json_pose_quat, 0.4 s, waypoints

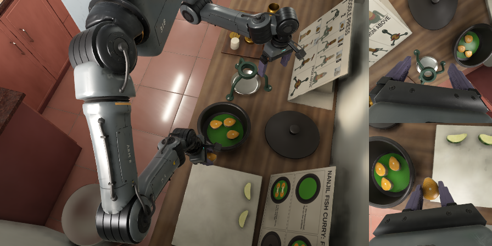R 226 -214 118, 34 10 -93, 27 -96 -1, 40. L 390 157 242, 0 -12 -99, -72 -69 8, 94. Base. Camera 337 -529 1120, -22 39 -90, 95 28 -11
{"right": {"position": [0.226, -0.214, 0.118], "rotation": [0.028, -0.974, -0.134, -0.181], "gripper": 0.040}, "left": {"position": [0.390, 0.157, 0.242], "rotation": [0.054, 0.918, -0.392, 0.022], "gripper": 0.094}, "base": [0.000, 0.000, 0.000]}

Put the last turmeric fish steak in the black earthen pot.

{"right": {"position": [0.237, -0.085, 0.105], "rotation": [0.037, -0.963, -0.199, -0.176], "gripper": 0.035}, "left": {"position": [0.390, 0.156, 0.243]}}
